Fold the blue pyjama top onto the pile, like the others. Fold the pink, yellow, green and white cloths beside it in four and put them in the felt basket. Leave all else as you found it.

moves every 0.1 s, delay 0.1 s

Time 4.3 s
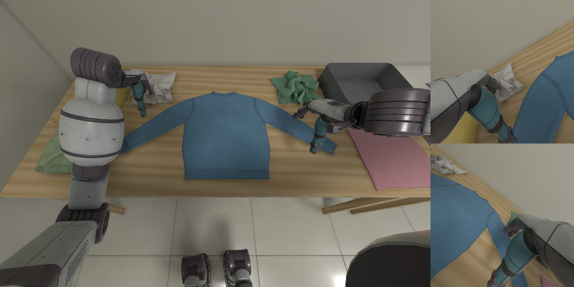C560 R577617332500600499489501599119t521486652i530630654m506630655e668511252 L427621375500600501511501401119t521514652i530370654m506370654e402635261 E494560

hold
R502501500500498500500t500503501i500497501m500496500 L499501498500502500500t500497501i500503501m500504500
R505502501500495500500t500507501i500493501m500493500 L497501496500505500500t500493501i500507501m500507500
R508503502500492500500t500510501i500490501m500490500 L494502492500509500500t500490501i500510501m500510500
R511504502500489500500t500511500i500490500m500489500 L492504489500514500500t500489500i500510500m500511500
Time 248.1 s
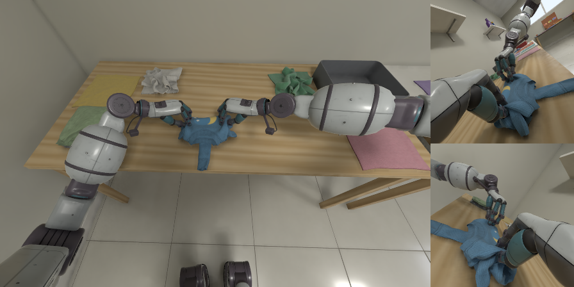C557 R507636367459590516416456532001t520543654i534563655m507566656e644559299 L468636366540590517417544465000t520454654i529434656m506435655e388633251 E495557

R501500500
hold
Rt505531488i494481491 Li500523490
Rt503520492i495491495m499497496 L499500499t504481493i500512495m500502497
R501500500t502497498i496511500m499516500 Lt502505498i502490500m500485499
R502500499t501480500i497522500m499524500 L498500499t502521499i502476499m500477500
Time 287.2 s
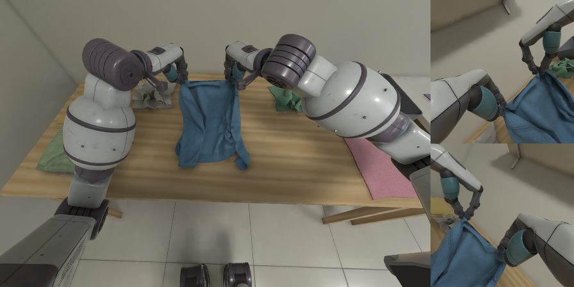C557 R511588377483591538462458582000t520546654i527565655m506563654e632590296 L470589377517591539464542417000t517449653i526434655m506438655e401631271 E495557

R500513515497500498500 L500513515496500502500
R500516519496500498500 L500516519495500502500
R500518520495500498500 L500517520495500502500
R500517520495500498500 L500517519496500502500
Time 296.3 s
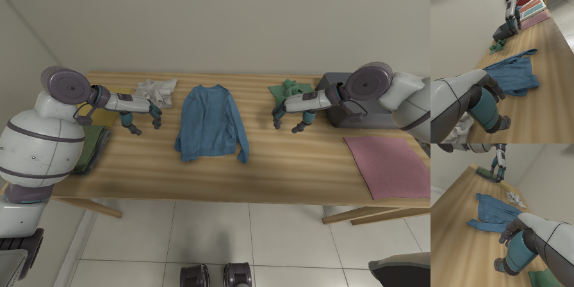C557 R565621348500600500409500542040t521528653i530588655m506588655e667557257 L438620346500600500415500447046t521475653i530409655m506409655e371621249 E495557

L546500489500506499500
L546500489500507499500
L546499490500507499500
L546500490500506500500e525510518
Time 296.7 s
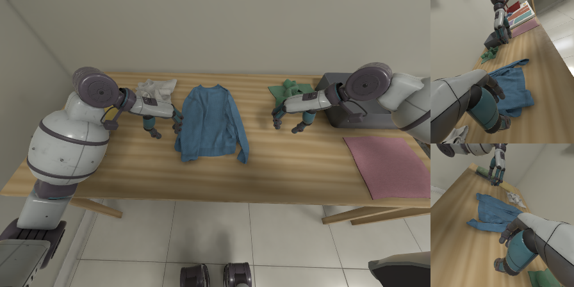C557 R566621348500600500409500542040t521528653i530588655m506588655e666557257 L457620342500600501410500456046t521475653i530409655m506409655e379626255 E495557

L545500491500506500500e527510518
L546500491499506499500
L547501491500507499500
L549503491500507499500
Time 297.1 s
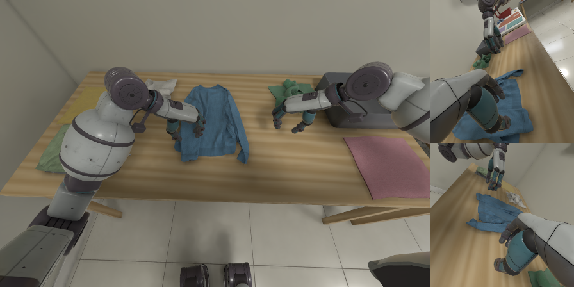C557 R565621348500600500409500542040t521528653i530588655m506588655e666557257 L477620338499600500407500464046t521475653i530409655m506409655e390629263 E495557

L551505492500506498500
L552507492500506498500e535510512
L551510492501507498500e535510510
L549512492501507498500e533509508
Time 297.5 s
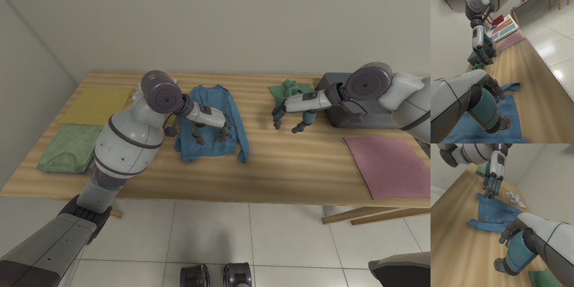C557 R566621348500600500409500542040t521528653i530588655m506588655e667557257 L499622334501600500404501473046t521475653i530409655m506409655e404632270 E495557

L545514493500506499500e530508505
L541516494500506499500
L534519495501506498500
L527523496501504498500
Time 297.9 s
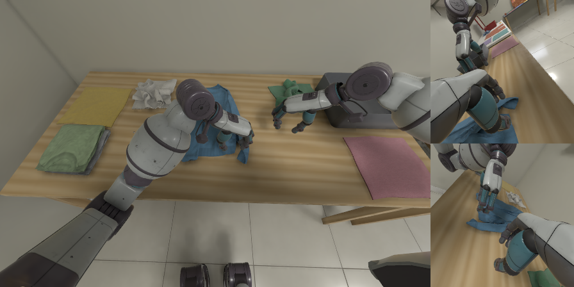C557 R566621348500600500409500542040t521528653i530588655m506588655e666557257 L519628331502600500401502483046t521475653i530409655m506408655e417636274 E495557

L518524497500502499500
L510523498
L504515500
hold
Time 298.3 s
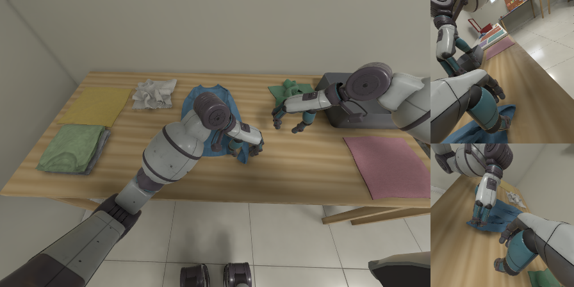C557 R565621348500600500409500542040t521528653i530588655m506588655e666557257 L527638330503600500401503487046t521475653i530409655m506408655e421638271 E495557

hold
hold
Le493497503
Le481488512
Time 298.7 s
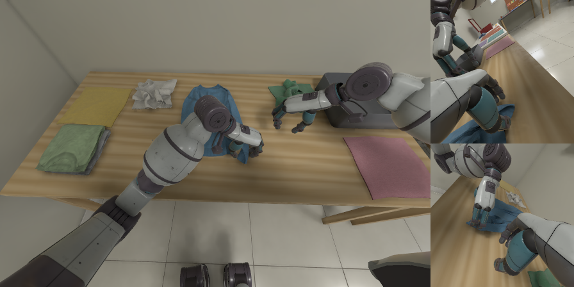C557 R566621348500600500409500542040t521528653i530588655m506588655e666557257 L528639330503600500401503487046t521475653i530409655m506408655e421639270 E495557

Le472480520
Le470476522
Le472475522
Le473474521
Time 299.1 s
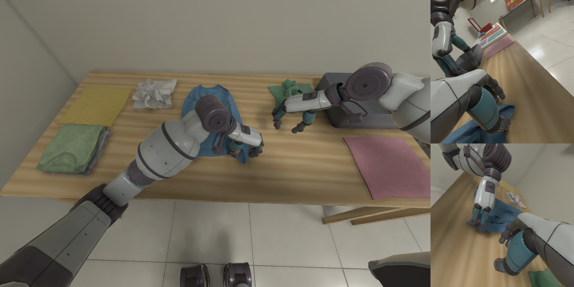C557 R566621348500600500409500542040t521528653i530588655m506588655e667557257 L528639330503600501401503487046t521475653i530409655m506408655e412631278 E495557

L500499500500500499500e475473521
Le477471521
Le479470520
Le480469520
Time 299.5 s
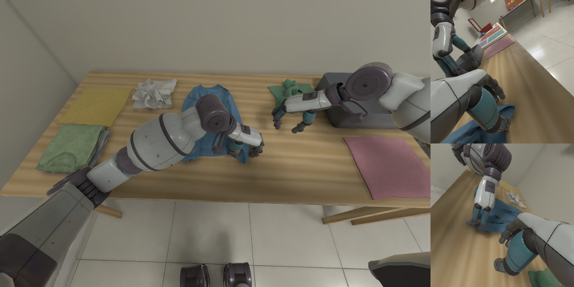C557 R566621348500600500409500542040t521528653i530588655m506588655e667557257 L528639330503600501401503487046t521475653i530409655m506408655e401620287 E495557

L500500501e482469520
Le484469519
L500499501e486468519
Le489472515
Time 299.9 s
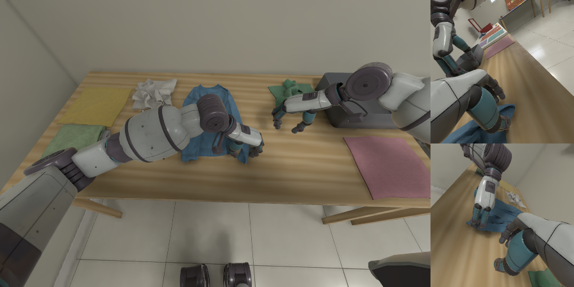C557 R566621348500600500409500542040t521528653i530588655m506588655e666557257 L528639330503600501401503487046t521475653i530409655m506408655e394606295 E495557

hold
hold
hold
hold
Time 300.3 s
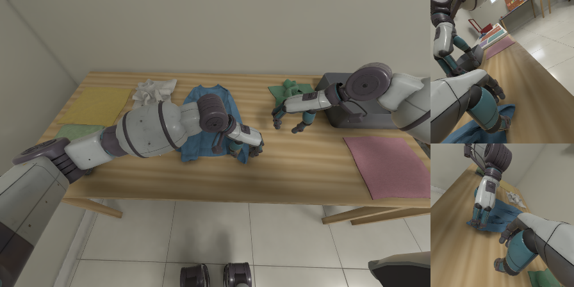C557 R566621348500600500409500542040t521528653i530588655m506588655e666557257 L528639330503600501401503487046t521475653i530409655m506408655e391600299 E495557

L500502500
L500505500
L500508499
L500510499
L500512499
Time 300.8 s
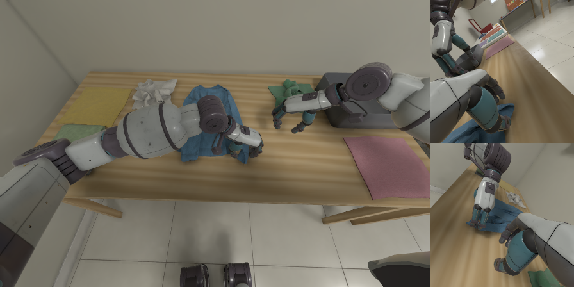C557 R566621348500600500409500542040t521528653i530588655m506588655e666557257 L528641330503600500401503487046t521475653i530409655m506408655e391600299 E495557

L501511500
L501509500
L500506500
L500504499
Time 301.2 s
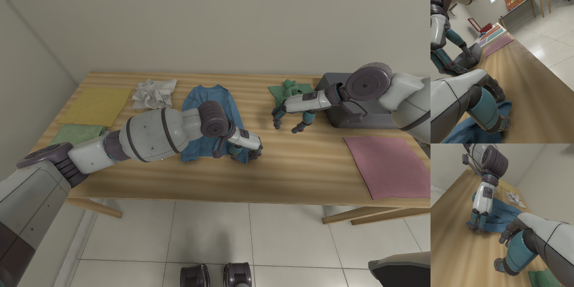C557 R566621348500600500409500542040t521528653i530588655m506588655e666557257 L528645330503600500401503487046t521475653i530409655m506408655e391602297 E495557

hold
hold
hold
Lt500496500i500503500m500504500
Lt500495500i500505500m500506500
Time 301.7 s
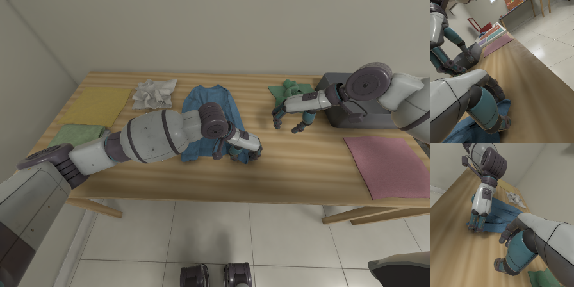C557 R566621348500600500409500542040t521528653i530588655m506588655e666557257 L528646330503600501401503487046t521475653i530409655m506409655e391603297 E495557

Lt500495500
Lt500496500i500505500m500506500
Lt500496500i500505500m500506500
Li500505500m500506500
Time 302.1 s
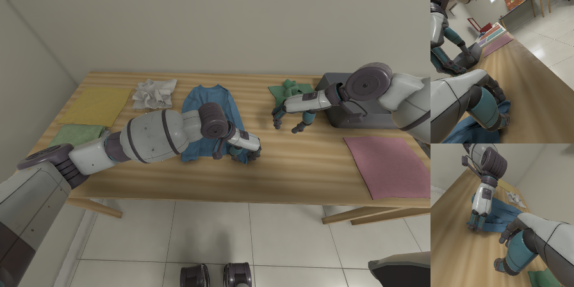C557 R566621348500600500409500542040t521528653i530588655m506588655e666557257 L528646330503600501401503487034t521470653i530415655m506416655e391603297 E495557

Lt500496500i500505500m500506500
Lt500496500i500505500m500506500
Lt500496500i500505500m500506500
Lt500496500i500505500m500506499
